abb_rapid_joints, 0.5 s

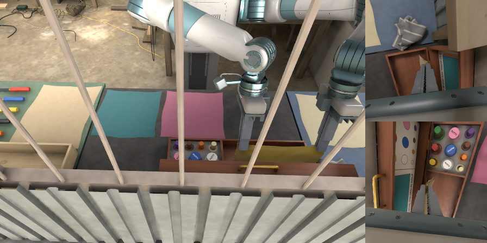R joints 119 -6 -114 62 -68 73 -28, 730 109 189, 31 0 -95, -95 0 -31, 7. L joints 120 44 -113 86 -80 76 -51, 730 329 188, 30 0 -95, 95 0 30, 2. Torso joints 554. Base. Camera 1144 -45 784, -64 -3 -77, -3 100 -1
T_ROB_R: MoveAbsJ [118.9,-5.8,-114.4,61.5,-67.5,73.4,-28.1], vmax, fine, tool0;
T_ROB_R: g_MoveTo 7.5;
T_ROB_L: MoveAbsJ [120.2,43.6,-113.1,86.3,-79.9,76.2,-50.6], vmax, fine, tool0;
T_ROB_L: g_MoveTo 2.2;
Set_torso [554.3];
Set_base [0.0,0.0,0.0];

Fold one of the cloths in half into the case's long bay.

T_ROB_R: MoveAbsJ [117.5,-6.3,-115.7,60.9,-69.9,71.1,-27.8], vmax, fine, tool0;
T_ROB_R: g_MoveTo 0.0;
T_ROB_L: MoveAbsJ [118.3,43.3,-113.2,85.9,-82.4,73.0,-50.0], vmax, fine, tool0;
T_ROB_L: g_MoveTo 0.0;
Set_base [0.0,-0.1,0.0];
